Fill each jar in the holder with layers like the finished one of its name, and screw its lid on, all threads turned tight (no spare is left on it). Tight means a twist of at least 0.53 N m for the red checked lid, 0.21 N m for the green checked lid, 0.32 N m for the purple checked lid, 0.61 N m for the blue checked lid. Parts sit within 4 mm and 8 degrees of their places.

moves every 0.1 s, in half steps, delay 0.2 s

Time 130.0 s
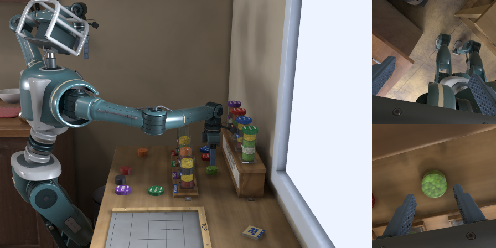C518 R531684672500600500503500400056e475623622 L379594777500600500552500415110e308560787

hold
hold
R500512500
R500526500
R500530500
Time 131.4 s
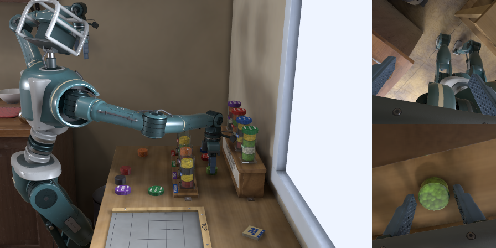C518 R531692672500600500504500400055e475626623 L379594777499600500552500415110e308560787

hold
hold
R500488500
R498466501
R497436505
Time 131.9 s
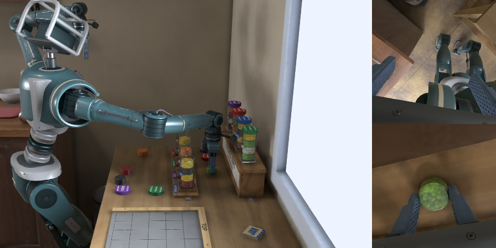C518 R531692672500600500504500400042e475626623 L379594777499600500552500415110e308560787

R492410512
R485398522e504456502
R479398532
R471404547498500501500
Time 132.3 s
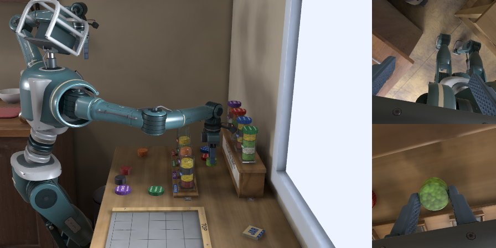C518 R531680674500600501504501400042e475622622 L379594777499600500552500415110e308560787

R462414558
R457424568
R450436576
R448450582
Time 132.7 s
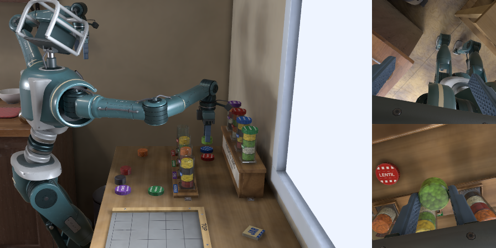C518 R525660683500600500504500400042e477614626 L379594777499600500552500415110e308560787

R445462588
R442472590
R440482592
R447500584500500500500
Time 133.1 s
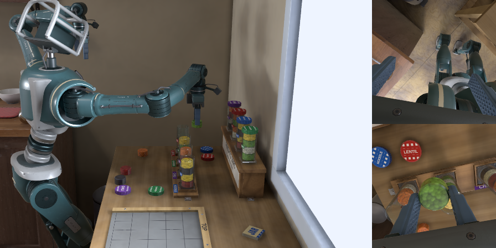C518 R515648700500600500504500400042e479610636 L379594777499600500552500415110e308560787

R457520571
R472536548
R486538524
R495528507
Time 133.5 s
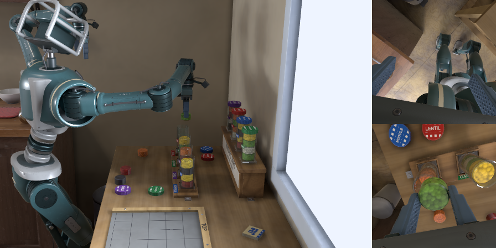C518 R503648717500600500504500400042e480609648 L379594777499600500552500415110e308560787

R498514501
hold
hold
R500514500
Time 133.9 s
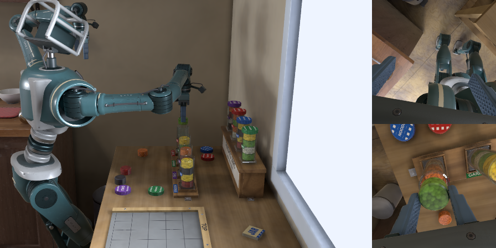C518 R501654720500600500504500400042e480612650 L379594777499600500552500415110e308560787

R499528498
R499532498
R500524500
R500512500
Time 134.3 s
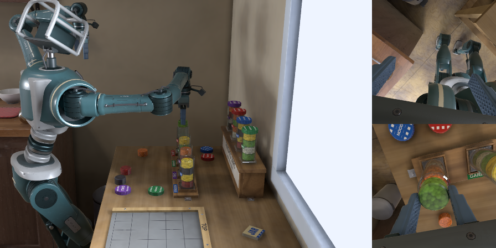C518 R501657720500600500504500400042e480613649 L379594777499600500552500415110e308560787

R500504500
hold
hold
R500500500500500500514
hold
